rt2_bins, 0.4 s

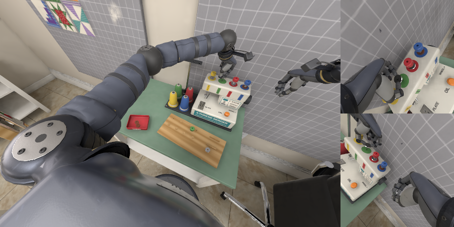R 666 -181 286, -1 0 -100, 91 40 -1, 3, tips 15 37 125, 24 55 125, 7 55 125, -10 43 56, -22 42 51. L 721 63 234, -7 3 -100, -94 34 7, 10, tips 17 -29 107, 18 -64 108, 6 -45 65, -10 -42 57, -22 -41 52. Base. Head 32 54. Camera 112 38 630, 50 30 -81, 52 -85 0

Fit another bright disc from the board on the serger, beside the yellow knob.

0 128 128 128 128 128 128 255 128 128 128 128 128 128 128 128 128 128 128 128 128 128 128 128 128 109 128 128 128 255 128 128 128 128 128 128 128 128 128 128 128 128 128 128 128 128 128 128 128 128
